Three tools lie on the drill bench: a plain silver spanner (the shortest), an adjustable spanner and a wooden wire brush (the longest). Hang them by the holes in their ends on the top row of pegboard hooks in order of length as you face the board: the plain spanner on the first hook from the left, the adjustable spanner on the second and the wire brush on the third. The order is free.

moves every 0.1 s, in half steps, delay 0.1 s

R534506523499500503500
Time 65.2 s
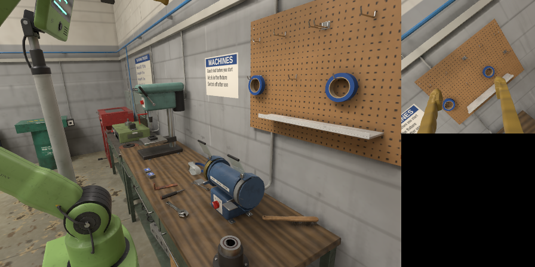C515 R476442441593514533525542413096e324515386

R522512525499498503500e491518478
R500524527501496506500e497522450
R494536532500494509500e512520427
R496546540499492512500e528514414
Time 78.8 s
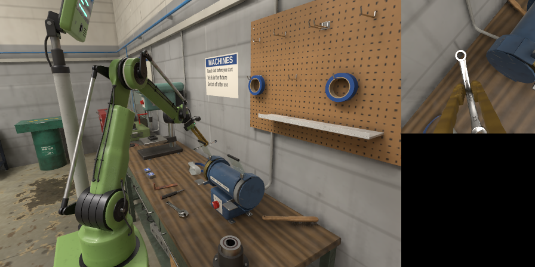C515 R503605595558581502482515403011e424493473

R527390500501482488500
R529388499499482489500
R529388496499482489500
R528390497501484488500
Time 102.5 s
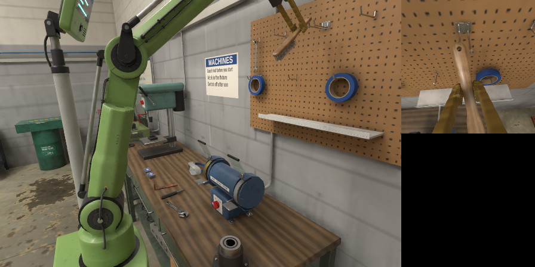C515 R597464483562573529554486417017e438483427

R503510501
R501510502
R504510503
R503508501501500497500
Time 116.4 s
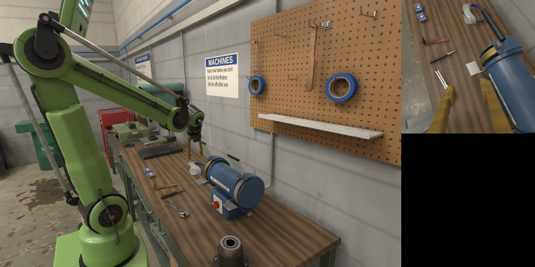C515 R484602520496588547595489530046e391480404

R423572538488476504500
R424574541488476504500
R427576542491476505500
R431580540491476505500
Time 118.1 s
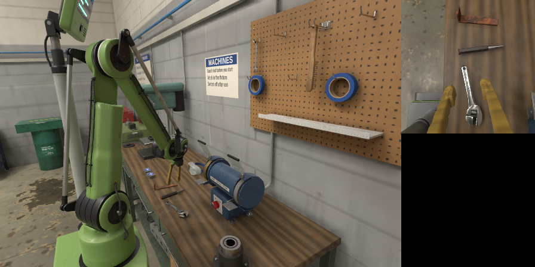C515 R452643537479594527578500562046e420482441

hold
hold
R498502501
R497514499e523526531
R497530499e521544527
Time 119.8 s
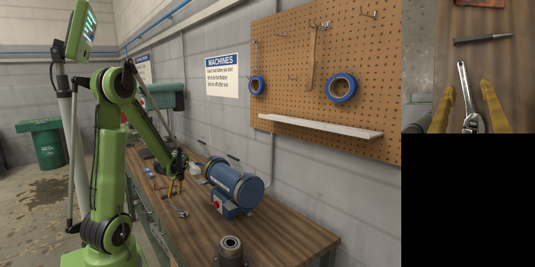C515 R452664537479594527578500562046e420503441

R498526488500498500490
R500554478
R499568480498496501500
R498562488498496501500
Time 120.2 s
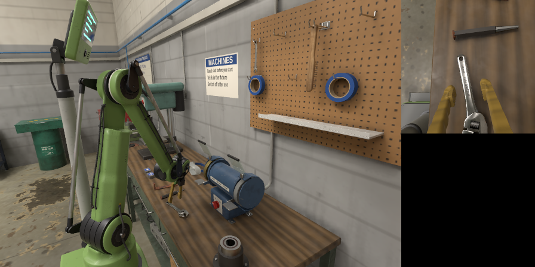C515 R452672534479594527577499563044e423504446

R498550492
R498534496
R499522498
R497516499
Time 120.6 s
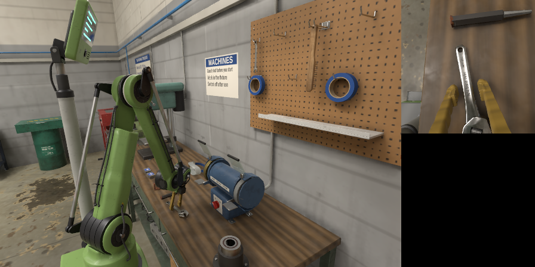C515 R452682533478594526577500564036e430509458

R497508499
R497508499
hold
hold
R497504499500500500490
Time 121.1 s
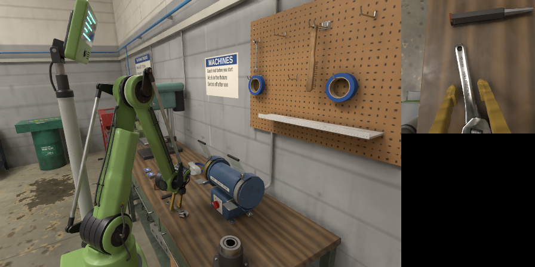C515 R452682533478594526577500564036e431510459

R497502499500500500490
R497502499500500500490
hold
R499502503498500501470
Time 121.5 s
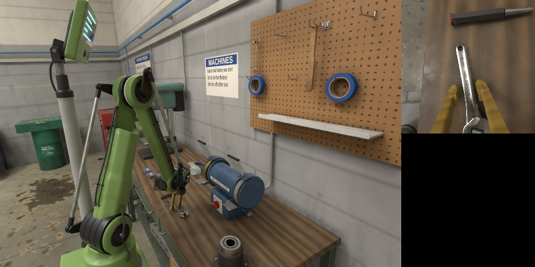C515 R452682533478594527577500564027e431510459

hold
hold
hold
hold
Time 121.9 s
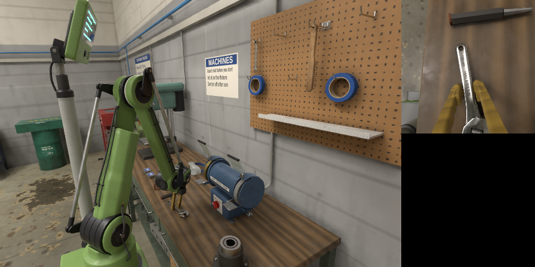C515 R453682533478594526577500564020e431510459

hold
R495498498
R496486500e522498525
R496468500e523480527
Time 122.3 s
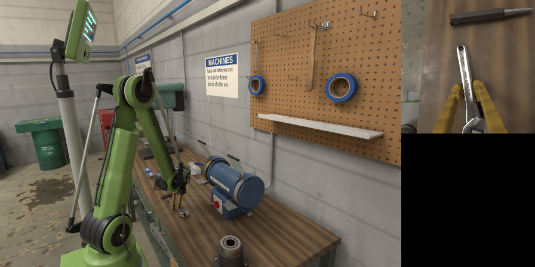C515 R452682533478594526577500564020e431510459

R497450499e519466519
R499442498e511462503
R499442498e513462507
R498450501e517466516
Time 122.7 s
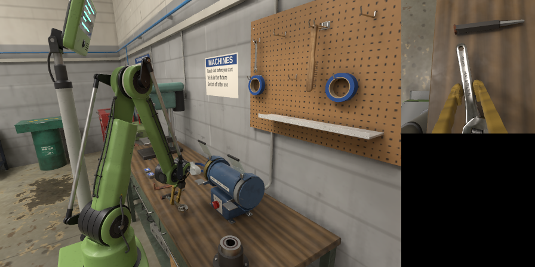C515 R452671533477594526577501564020e431501458

R497456499e520470521
R497460499e523472522
R499470498e528478533
Re528496533
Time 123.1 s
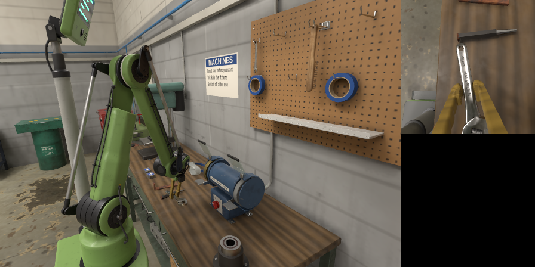C515 R452663533477594526577500564020e430492458

hold
hold
hold
R497496499
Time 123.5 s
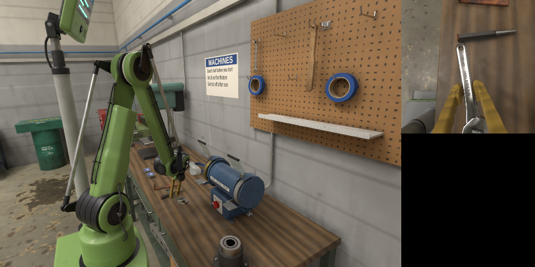C515 R452662533477594526577501564020e432490460

R497490499
R501474497501502497500
R508452494504504498500
R517424489506506499500
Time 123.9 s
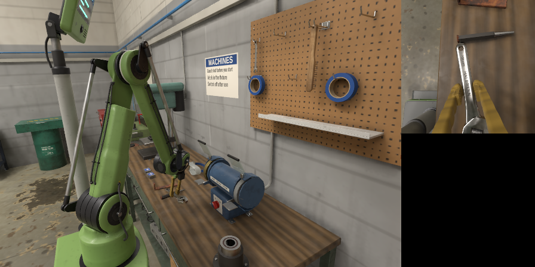C515 R453659533478594527577500564020e430489457

R525402487508510498500
R530392484508514498500
R532390488511514499500
R536390491511514499500
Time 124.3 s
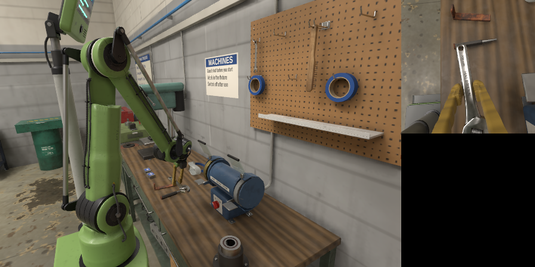C515 R459639530481593532582497558020e419481436

R538392491510516497500
R541392492510518497500
R543392496511518499500
R545394495511518499500
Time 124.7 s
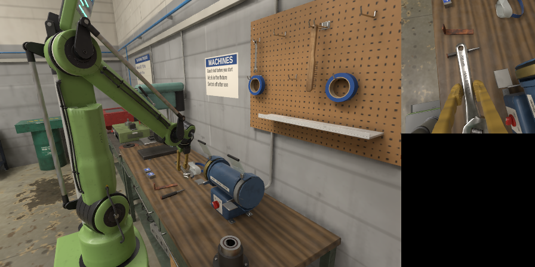C515 R468617529485590541588493548020e404479415

R547396496510520497500
R547396496510520497500
R550396497510520497500
R552396496508520498500
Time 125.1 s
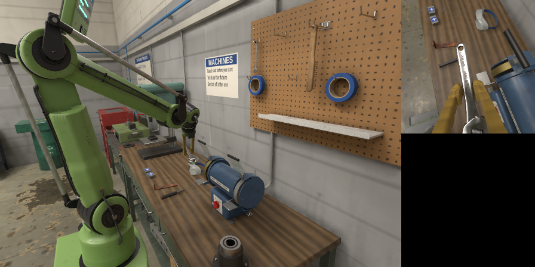C515 R478595528492587548593490535020e393481403

R552398496508522498500
R553400498510522497500
R555400497509522495500
R556400496509522495500
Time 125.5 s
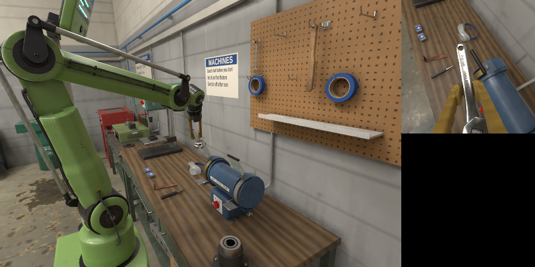C515 R490574528501584554597487519020e386483398

R558402495508522498500
R558404495508522498500
R558404495510522497500
R559402492509524495500
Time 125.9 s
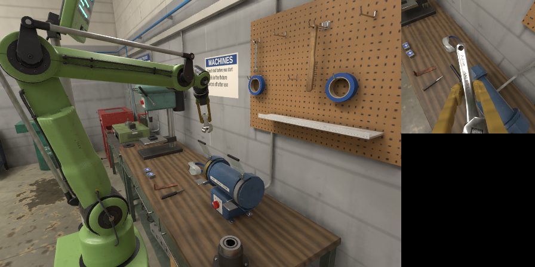C515 R503554527510581557599486503020e383483398

R561402491509524495500
R562406493510524497500
R562406493510524497500
R561406491509524495500
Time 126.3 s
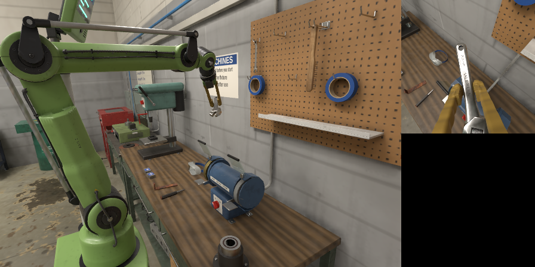C515 R517533526521577560598485485020e384483401

R562406490509524495500
R562406490510524497500
R563406488512524496500
R563406488511522495500
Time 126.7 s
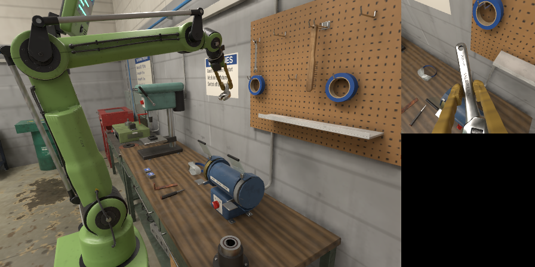C515 R531514524533573560593485467020e388481405

R563406488511522495500
R564406489511524495500
R564406489511524495500
R563408488511522495500
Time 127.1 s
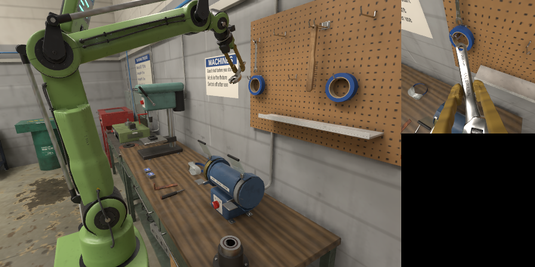C515 R546494522544568558586486451020e394480410

R566410488513522495500
R567408490512520494500
R569410494511520495500
R573416498511518495500
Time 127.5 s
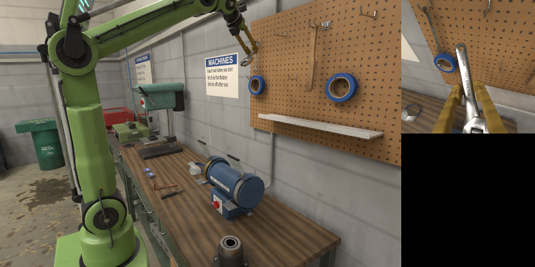C515 R561475520554562556578488438020e404479416

R572426504511516495500
R547452505
R518478504
R500490500
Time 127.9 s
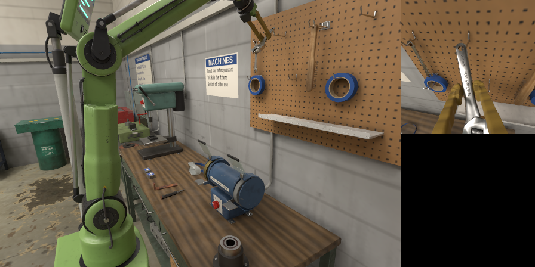C515 R574462521560559554571490431020e418480423

R496494497501500497500
hold
hold
hold
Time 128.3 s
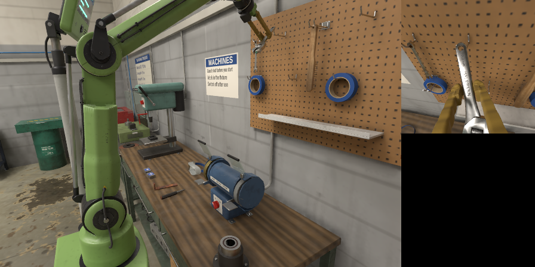C515 R574462521561557554571490431020e418480423

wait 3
R495500496499502503500
R496504497497502504500
R496502497497500504500
hold
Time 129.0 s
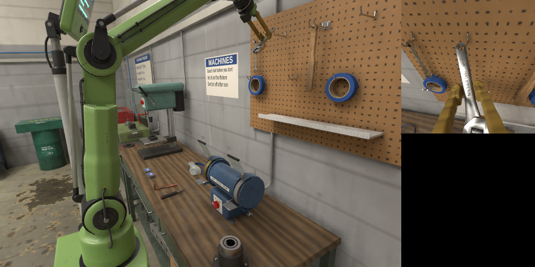C515 R574463521561559553571490430020e419480424

hold
R495496498
hold
hold
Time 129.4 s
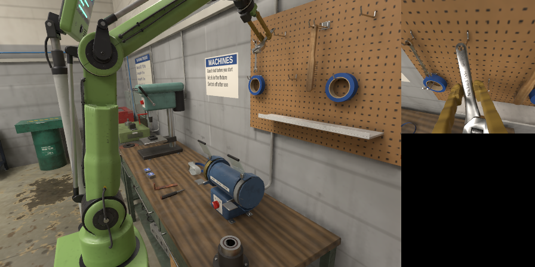C515 R574463521560560553571490430020e419480424

R501496502
R505496509
R505500509
R502504504501500497500
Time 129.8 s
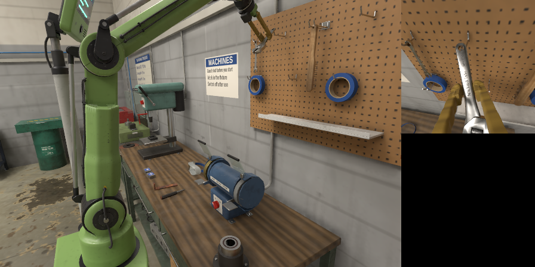C515 R575463522560560553571490430020e420481425

R500506500
R503508501
R506512504
R505512502
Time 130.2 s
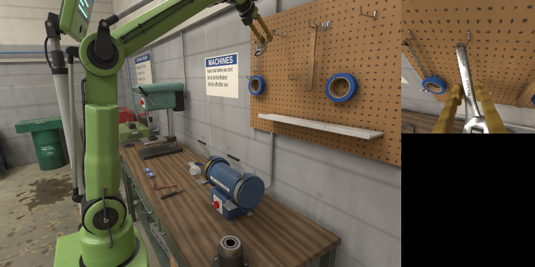C515 R576465524561559553571490430020e420480424

R503510501
R502506499
R500504500503500496500
R501502502505500493500
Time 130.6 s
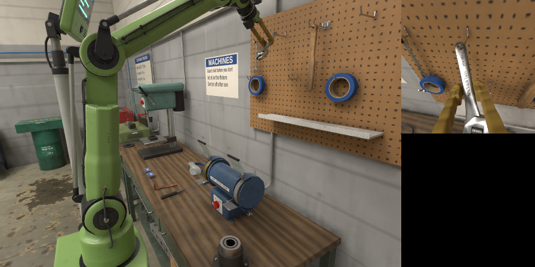C515 R578469524561559553571490430020e420480424

R501504502508500489500
R504506503511500486500
R505506504512500485500
R505506504511500486500
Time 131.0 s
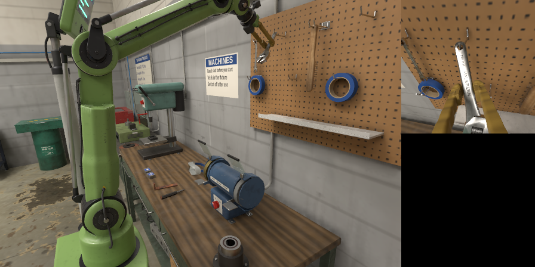C515 R579471525565550557570488430020e415480422

R505506504511500486500
R505506504511500486500
R505504504511500486500
R505504504511500486500
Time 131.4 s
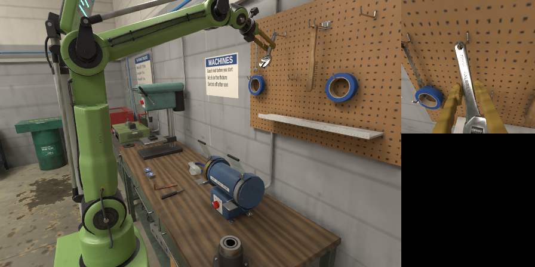C515 R581473526570538561569487429020e410480419

R505504506511500486500
R505504506511500487500
R505502506511500487500
R506502504510500488500
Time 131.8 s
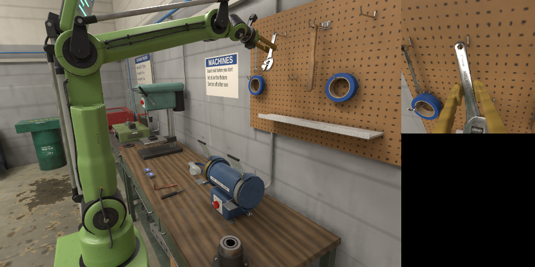C515 R583475528574525563567486427020e407479418

R505502506510502488500
R504502507511502490500
R503502505512502492500
R504500503510500493500
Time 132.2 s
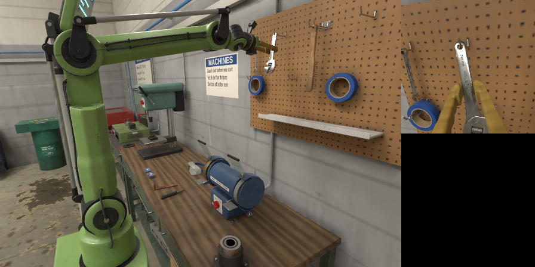C515 R584476530576513564565486425020e407479417

R505500504510500493500
R505498504510502493500
R505498504508502494500
R502498504508500494500
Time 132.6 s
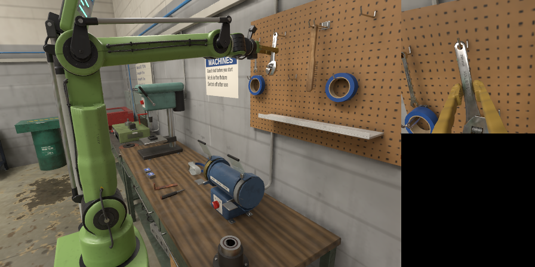C515 R586477531577505564564488424020e407479418

R505498504508500494500
R505498504508500494500
R503498505506500495500
R502498504506502495500
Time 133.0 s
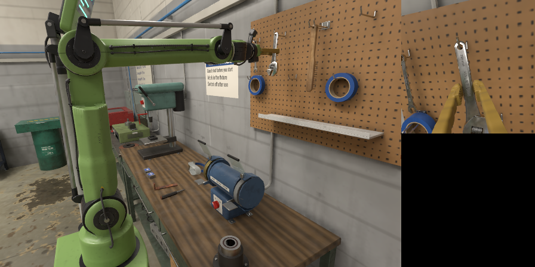C515 R588477533577498563563490423020e409480419

R501498506508502494500
R502498508508500494500
R505498509508500494500
R505500509508500494500
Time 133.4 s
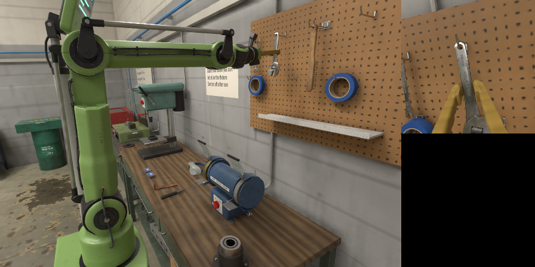C515 R589478534578492563562491422020e411480420

R505500511508500494500
R507498510510502493500
R506498508509502495500
R504498507507500496500
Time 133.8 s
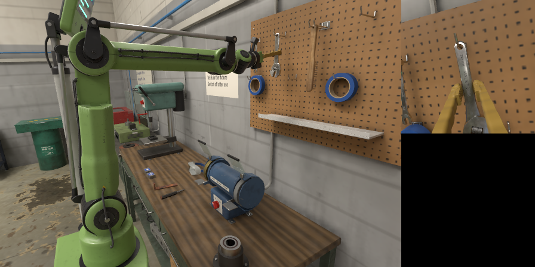C515 R591479536577484561561493421020e414480422

hold
R498496501
hold
hold
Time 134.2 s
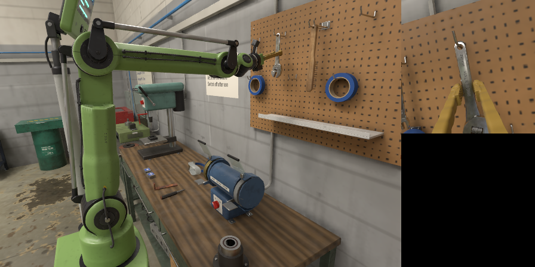C515 R593479537577481561561495421020e416480423

R496496497502500499526
hold
hold
hold
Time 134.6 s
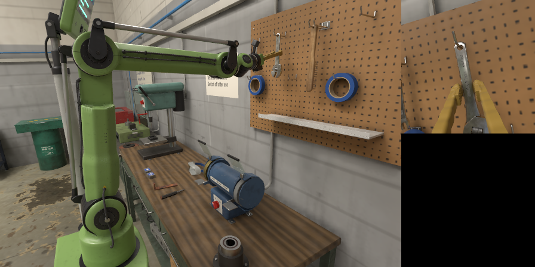C515 R593479537577481561561495421023e416480423

R496498500
hold
R492496497
R470496486
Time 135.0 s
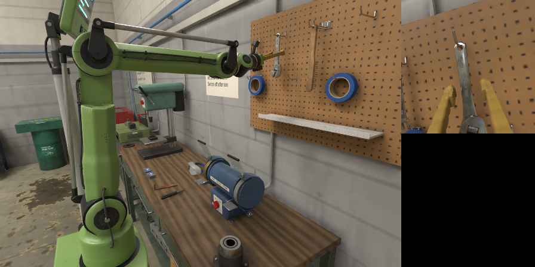C515 R592479537577481561561495421046e416480423

R445496472
R417494457
R405494450
R398496447
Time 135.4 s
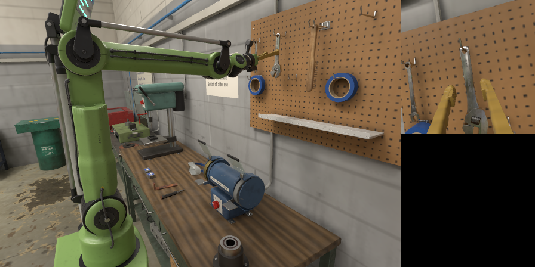C515 R583479532577481561561495421046e406479417

R400496450
R418496459
R441496472
R469498487
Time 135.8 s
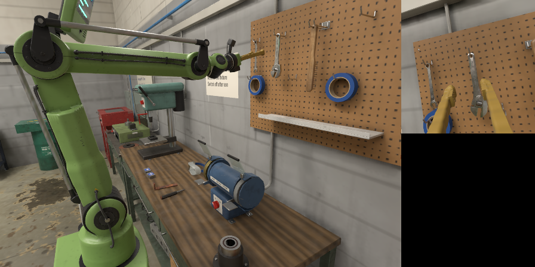C515 R563479521577481561561495421046e387481406

R487498496
hold
hold
hold
